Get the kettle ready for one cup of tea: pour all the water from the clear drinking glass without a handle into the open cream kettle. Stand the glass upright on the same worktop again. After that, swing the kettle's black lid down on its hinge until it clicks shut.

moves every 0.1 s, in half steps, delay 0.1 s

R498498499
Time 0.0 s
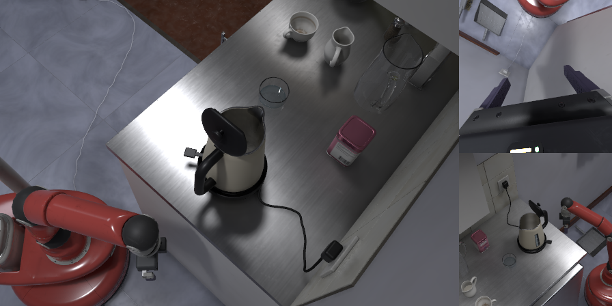C566 R468785302500600500493500600110e394765327

R498494499
R498484499e500484500
R498470499e500468500
R498458499e500458500
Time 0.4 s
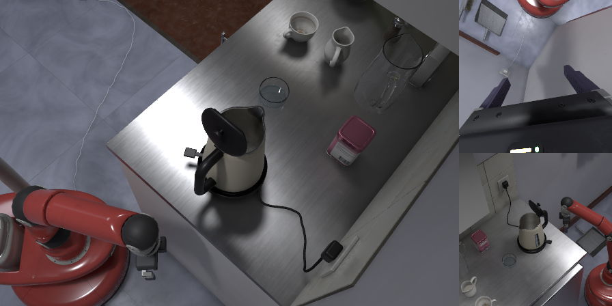C566 R468781302500600500493500600110e394761327

R500448500e505460498
R500448500e507460498
R498454499e503460499
R498458499e500460500
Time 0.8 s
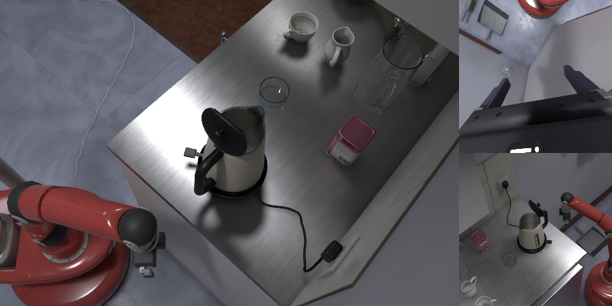C566 R468771302500600500493500600110e395753326

R499460497e498458499
R498458499e500458500
R498458499e500458500
R498458499e500458500
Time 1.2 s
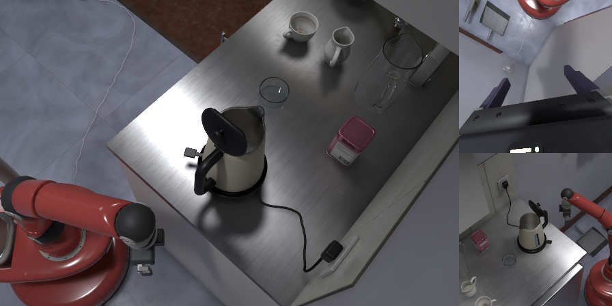C566 R468762302500600500493500600110e395744326

R498458499e500458500
R498464499e497458503
R498476499e492462504
hold
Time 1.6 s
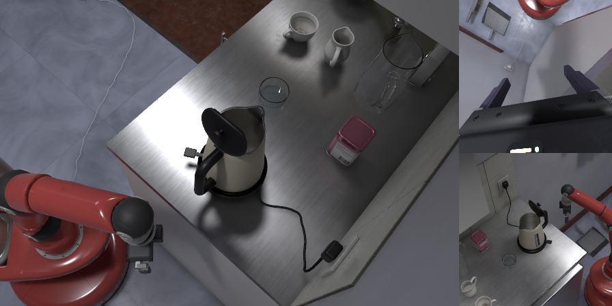C566 R468754302500600500493500600110e395735327

hold
hold
R498496499
hold
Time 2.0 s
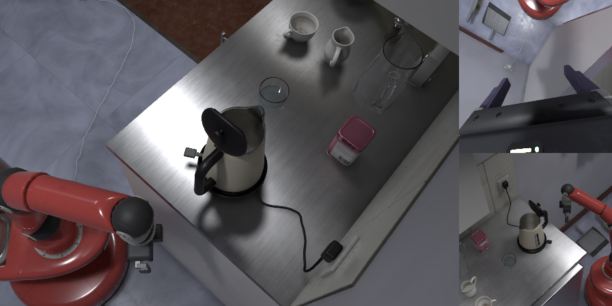C566 R468754302500600500493500600110e394734327

R500496504499496497500
R507492520499482491500
R509484540497466484500
R505476555493452478500
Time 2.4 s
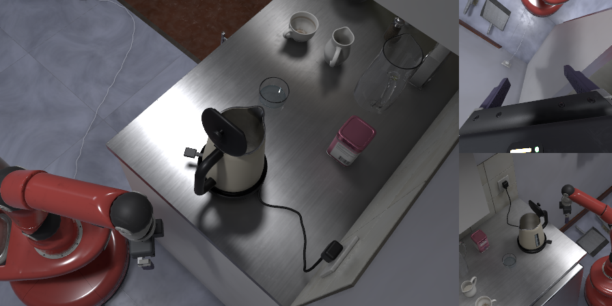C566 R470753306506600499480502598110e392734328

R500470568488442474500
R495466577485438471500
R492462583481438471500
R492462589478438473500
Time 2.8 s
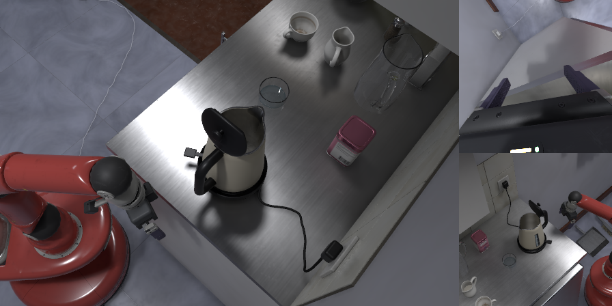C566 R469746323527596495442520579110e378732335

R496464595476440474500
R502468597474442473500
R511470600471444474500
R520474601469446475500
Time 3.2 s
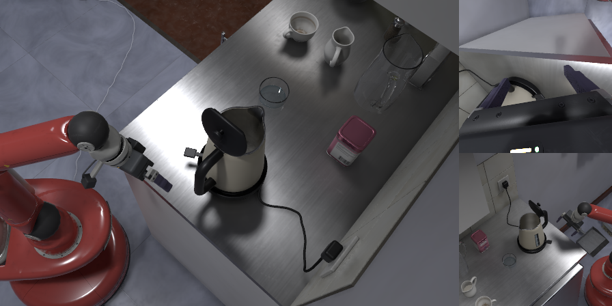C566 R470739344547588493421546540110e369733338

R528478600466450477500
R536482597465452478500
R545484596464454478500
R553488593462454477500
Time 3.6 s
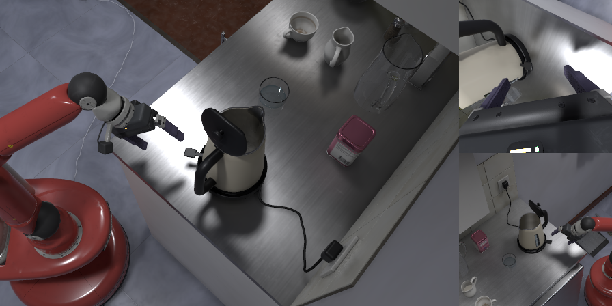C566 R478735366564576491423564496110e371732338

R559490588460456476500
R566492585457456477500
R570494580453458476500
R575494573452458475500
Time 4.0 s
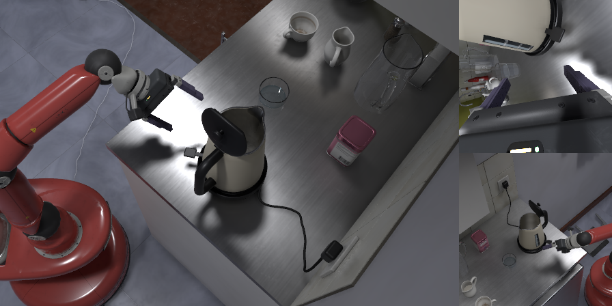C566 R492734385578562492443566452110e384733339

R577496563448460474500
R577496550446462473500
R574496541445464471500
R569494528445466471500
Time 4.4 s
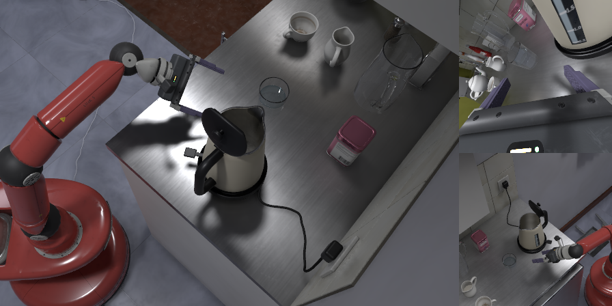C566 R509733397590543495473547416110e396735342

R562494517444470473500
R550494508446474473500
R539494504452478475500
R524494498463484480500
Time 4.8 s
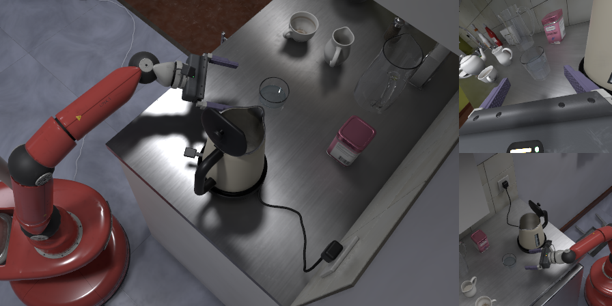C566 R520732401597524501498512401110e400736342

R514494497476490485500
R505494498488494491500
R501498496
hold
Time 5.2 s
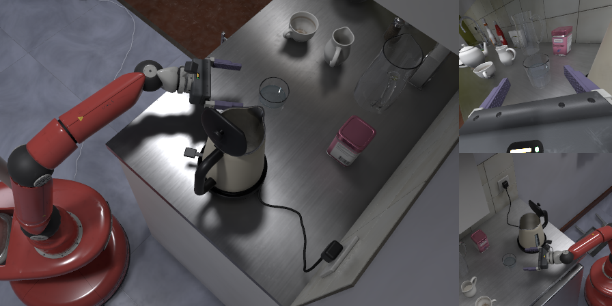C566 R522732401598517504504500400110e399736342

hold
R497498497
hold
R510510497
R525526497
R542540497500502500500
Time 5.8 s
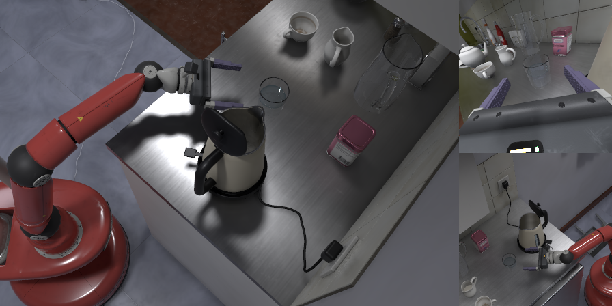C566 R524734401598517504504500400110e401736342

R552542498
R558540500500502500500e560520505
R558532500
R552524498
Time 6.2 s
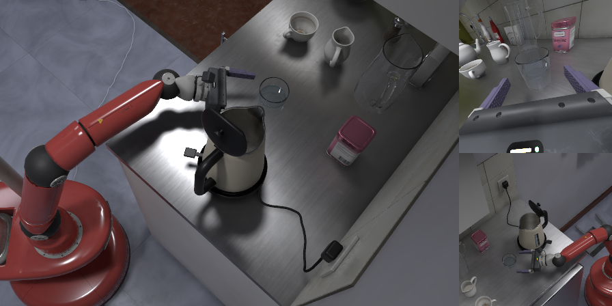C566 R536743401598518502502500400110e413740343

R546516498
R539506500
R534504500
R526502499
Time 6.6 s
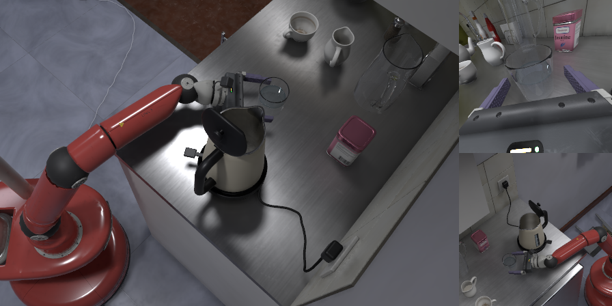C566 R546746401598518502502500400110e421744345

R522500498500498500460
R515496499500498500460
R507496498501500498460
R501498498501500498460
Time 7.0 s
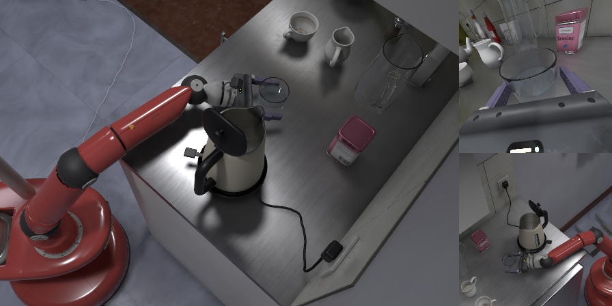C566 R551747401598518503503500400080e424746346

R499498497500500500490
R499498497500500500490
R499498497500500500490
hold
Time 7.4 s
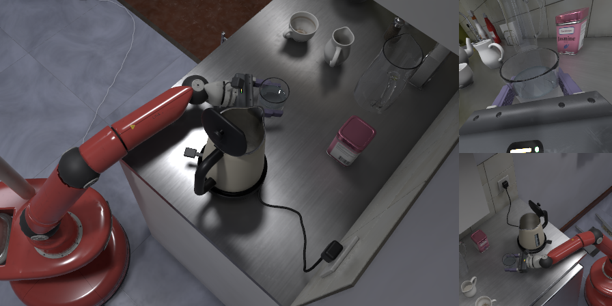C566 R551747401598517503503500400076e424746346

hold
hold
hold
R498496495
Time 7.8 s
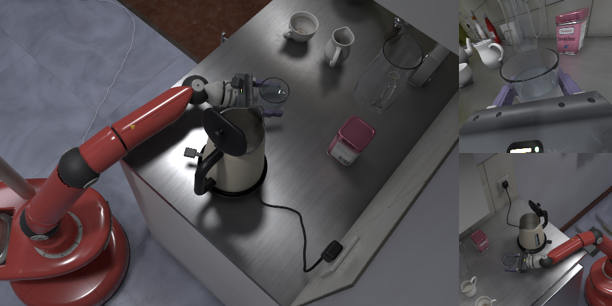C566 R551747401598517503503500400076e424746346

hold
hold
R497496497
hold
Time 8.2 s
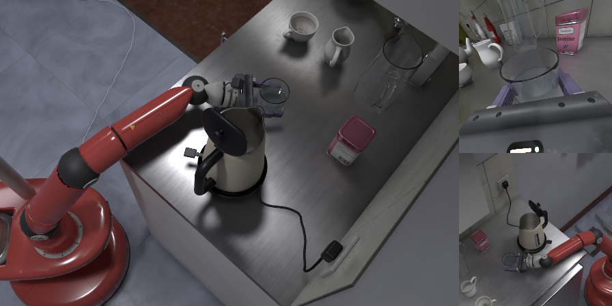C566 R551747401598518503503500400076e424746346

hold
R496486499
R496470499
R491452496503500499500
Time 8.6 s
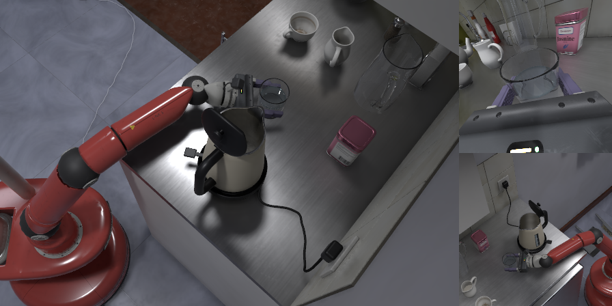C566 R551745401598518503503500400076e424746346

R482440491504500500500
R469428486507502498500
R459424485511504498500
R454422485514504497500
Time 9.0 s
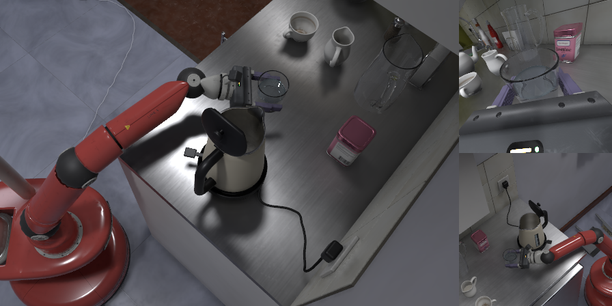C566 R546733399598517502502504400076e420744345

R455420483514504497500
R456420479514502497500
R459422478513502499500
R462426475511502498500
